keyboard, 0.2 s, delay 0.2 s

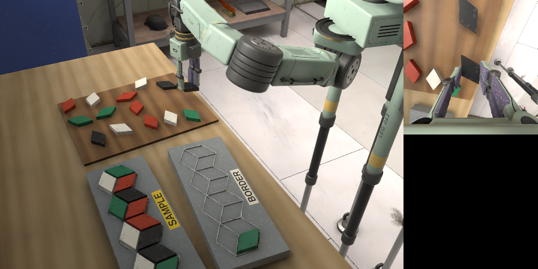R -46 637 1042, 0 100 0, 75 0 66, 37. Camera 712, 0 63 78, 100 0 0

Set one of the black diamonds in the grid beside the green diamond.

> d11 r5 s45 q1 x37
